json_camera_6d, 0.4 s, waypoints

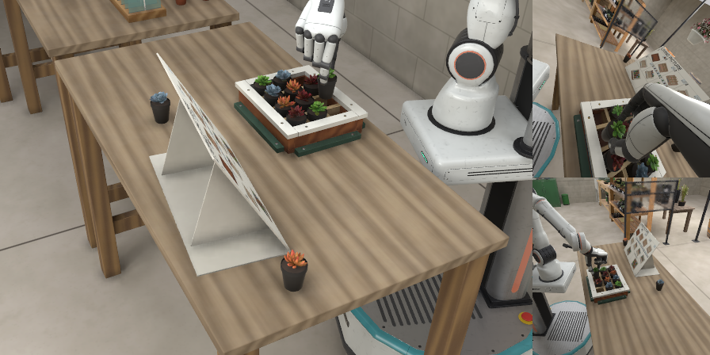R 151 -263 1659, -2 81 59, -29 56 -77, 27, tips 22 32 176, 22 97 178, 9 63 94, -14 59 84, -30 57 76. Base. Camera 914, 1 -80 -60
{"arm": {"position": [0.151, -0.263, 1.659], "rotation": [0.956, 0.191, -0.223, -0.293, 0.561, -0.775], "gripper": 0.027, "thumb": [0.022, 0.032, 0.176], "index": [0.022, 0.097, 0.178], "middle": [0.009, 0.063, 0.094], "ring": [-0.014, 0.059, 0.084], "little": [-0.030, 0.057, 0.076]}, "base": [0.000, 0.000, 0.000]}

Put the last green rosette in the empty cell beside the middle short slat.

{"arm": {"position": [0.149, -0.242, 1.675], "rotation": [0.957, 0.185, -0.222, -0.288, 0.566, -0.772], "gripper": 0.012, "thumb": [0.022, 0.037, 0.176], "index": [0.022, 0.091, 0.177], "middle": [0.009, 0.063, 0.094], "ring": [-0.015, 0.059, 0.084], "little": [-0.030, 0.057, 0.077]}, "base": [0.000, 0.000, 0.000]}
